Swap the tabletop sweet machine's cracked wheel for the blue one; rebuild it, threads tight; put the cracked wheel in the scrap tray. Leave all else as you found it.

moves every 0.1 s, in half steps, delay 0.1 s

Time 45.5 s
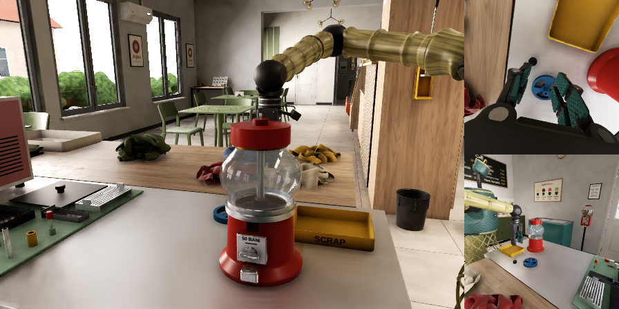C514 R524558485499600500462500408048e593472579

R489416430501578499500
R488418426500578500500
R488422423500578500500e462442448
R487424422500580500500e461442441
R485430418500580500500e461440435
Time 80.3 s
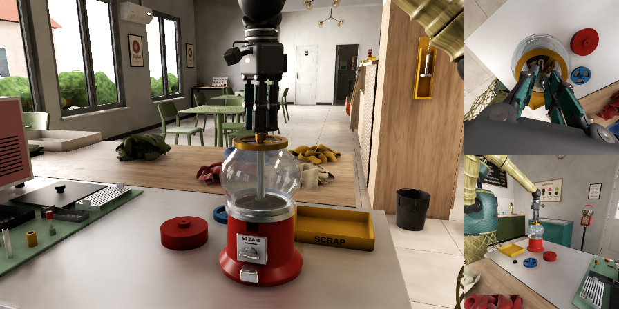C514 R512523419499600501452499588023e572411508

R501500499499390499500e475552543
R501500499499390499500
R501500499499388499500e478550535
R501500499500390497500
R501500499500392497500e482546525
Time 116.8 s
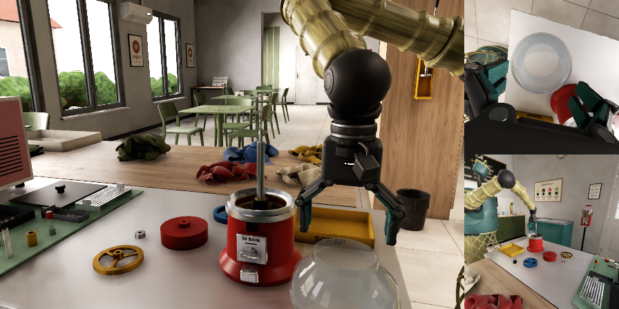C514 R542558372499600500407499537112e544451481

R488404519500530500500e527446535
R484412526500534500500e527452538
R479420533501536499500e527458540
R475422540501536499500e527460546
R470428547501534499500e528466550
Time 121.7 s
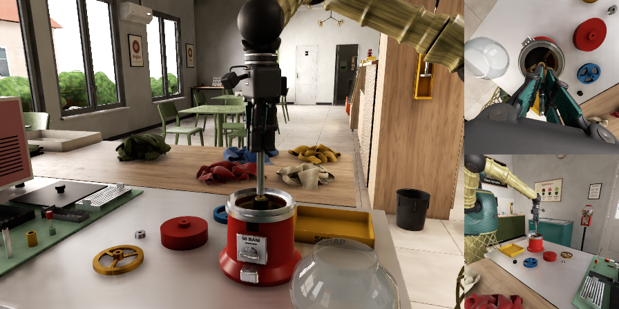C514 R512533419499600500473500596009e560437523

R500420500e518474505
R501414499e520470503
R500414497e520468501
R500414497e521470499
R501412499e520470498
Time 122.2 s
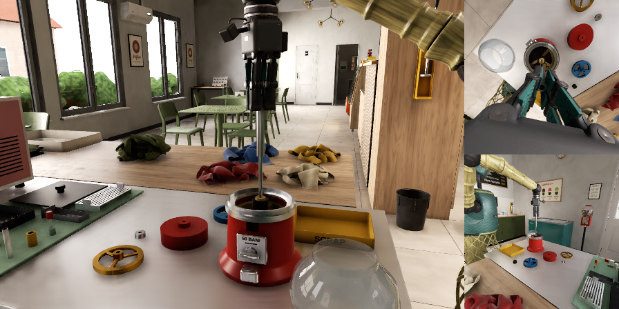C514 R512511419499600500473500596009e565430524

R501414499e520472498
R500416500e518472496
R500418500e517474495
R501434507e516480502
R506460521e517490515
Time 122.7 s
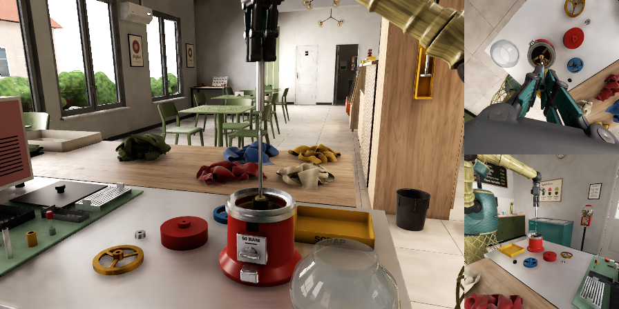C514 R512488420499600500473500596009e571423524

R509494541e516506534
R511528561e518520554
R515554574e519532567
R516566578e518540571
R516574575501500499500e518544568
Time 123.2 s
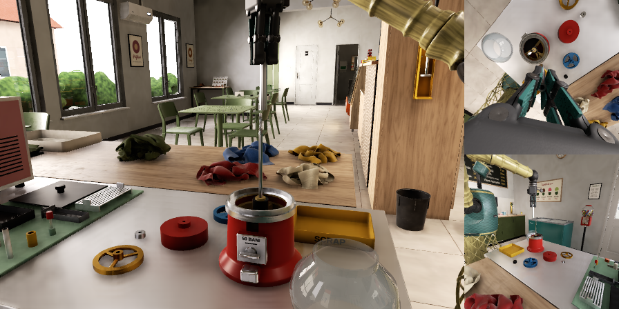C514 R515493434499600500473500596009e576425536

R515576571e519544564
R515580571e519546561
R514582567e518548560
R514588564e517550556
R514590558e517550550
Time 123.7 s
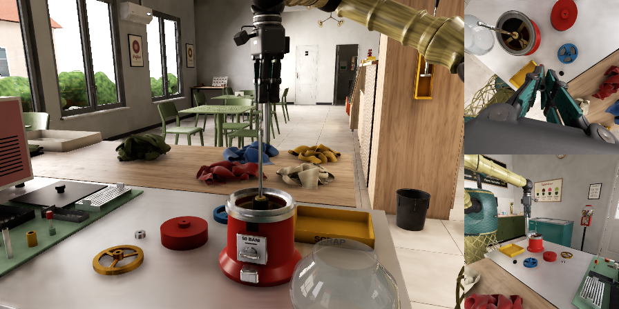C514 R519515454500600500473500596009e581438553

R513592551e514548544
R511594547e510548537
R509596541e508546531
R507600537e502548526
R506604530
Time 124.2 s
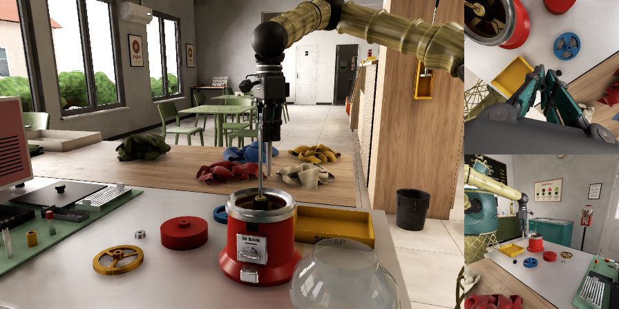C514 R522542467500600500473500596009e584451564

R506604521
R505602514e486536502
R503590506e482536498
R501574501
R500552500
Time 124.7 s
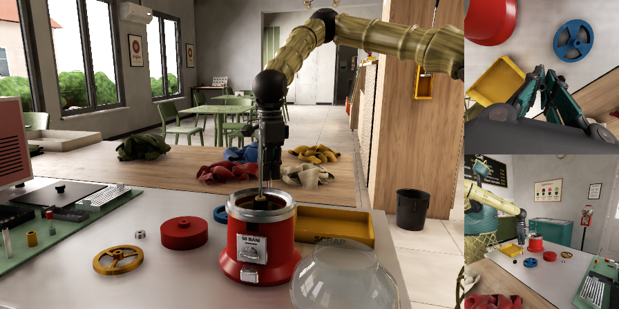C514 R523569472500600501473499596009e580462566

R500530500
R501516499
R501508499
hold
hold
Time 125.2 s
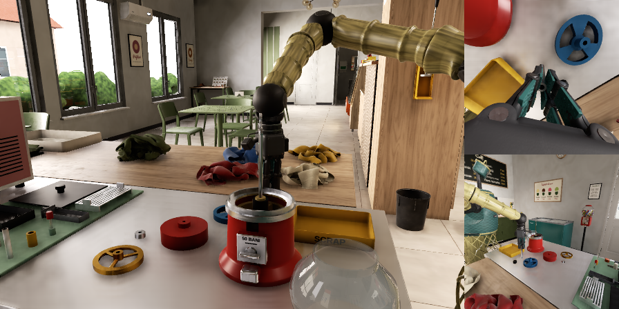C514 R523575472500600501473499596009e578464564

R500500500499500501535
hold
hold
R501498499
R501488499
R501472499
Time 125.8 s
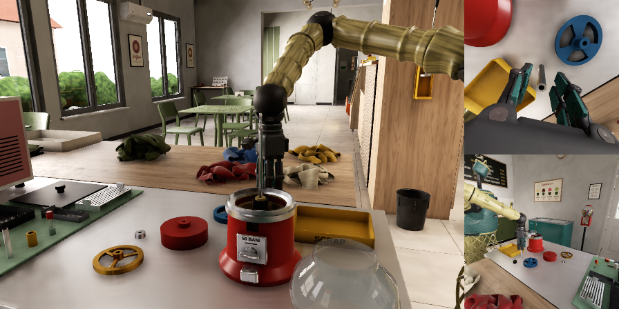C514 R522575472499600500473500596044e578464565

R500446497e515488510
R499424493e517478506
R493412481501498499500e509466495
R487406466501494499500e496458479
R479410451501492499500e485456467
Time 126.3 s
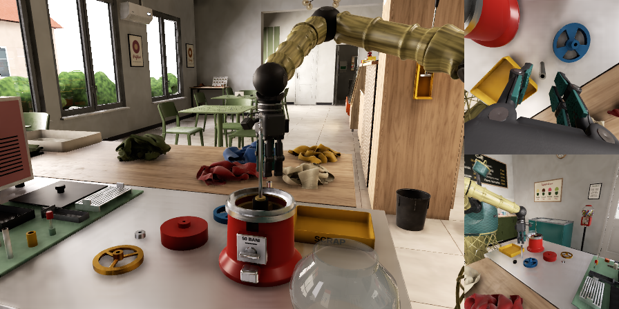C514 R522560471499600500473500596044e582459566

R475414444500492500500e479454457
R473420440500492500500e474456453
R474420437500490500500e473458448
R472420436500490500500e473460445
R472420436500492500500e475460444
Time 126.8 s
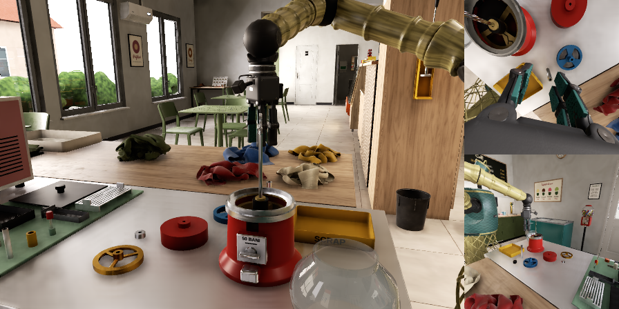C514 R515537456499600500465500594044e576447555

R472422436500492500500e478462444
R472424436500490500500e479462443
R475432441500492500500e480468447
R479442451500496500500e484474454
R487468466e487486468
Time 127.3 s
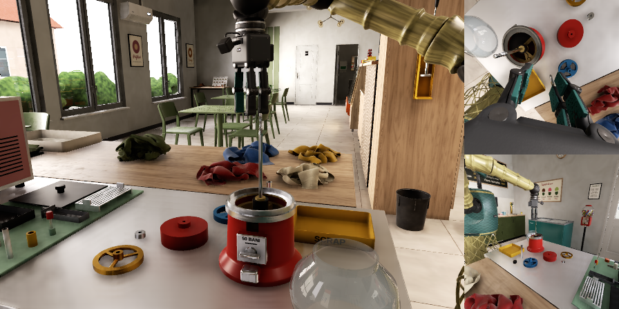C514 R508516439500600500458499591044e570437539

R491488479
R495504491
R497508497
R501506499
hold
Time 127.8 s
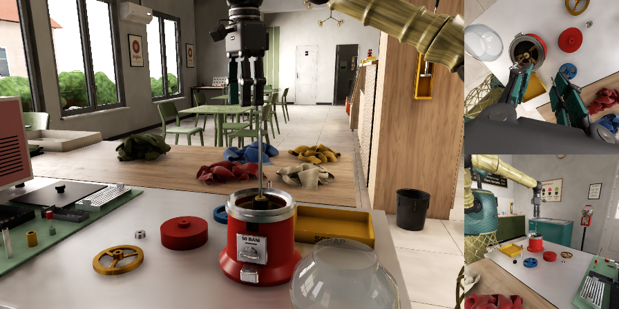C514 R505512434500600500457500590044e568435534

hold
hold
R500512500
R499528501
R499550501
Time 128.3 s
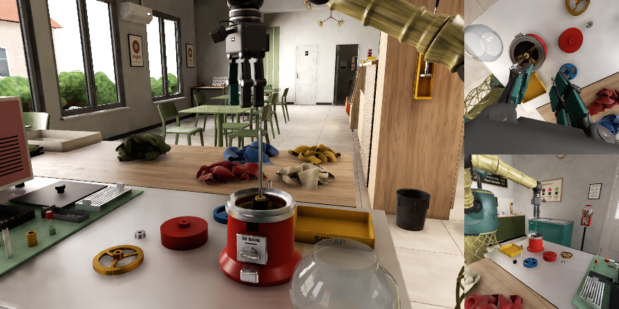C514 R506513434500600500457500590044e568435534

R500568500e484528501
R501578499e482534501
R501584499e482532498
R500582500e482530495
R500582500e480532494
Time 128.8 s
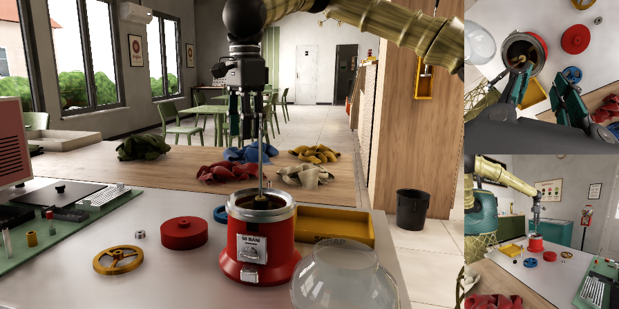C514 R505532434500600500457500590044e564442534

R501582499e480532494
R500582500e480532494
R500578500e480532491
R501570499e483530494
R501554499
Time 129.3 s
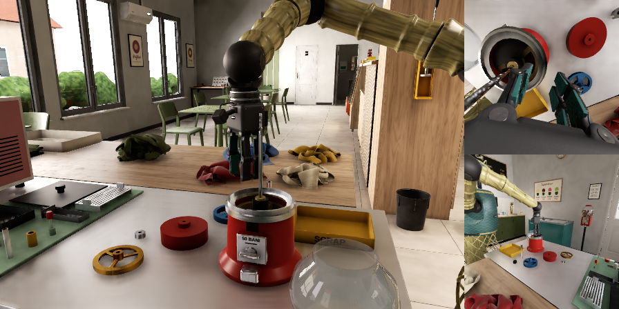C514 R505554434500600501457499590044e558451531

R503538500
R500522500
R500512500
hold
R501502499
